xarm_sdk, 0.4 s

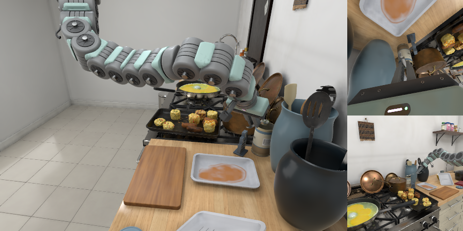R 747 -126 175, 39 54 -74, -82 57 -1, 10. Base. Camera 567 -799 503, -13 89 -43, 99 14 0
arm.set_servo_cartesian([747.0, -126.2, 174.8, -179.6, 42.0, -124.8])
arm.set_gripper_position(74)
base.move(0.0, 0.0, 0.0)

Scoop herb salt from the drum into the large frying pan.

arm.set_servo_cartesian([743.7, -130.2, 174.8, -180.0, 49.8, -125.2])
arm.set_gripper_position(2)
base.move(0.0, -0.1, 0.0)
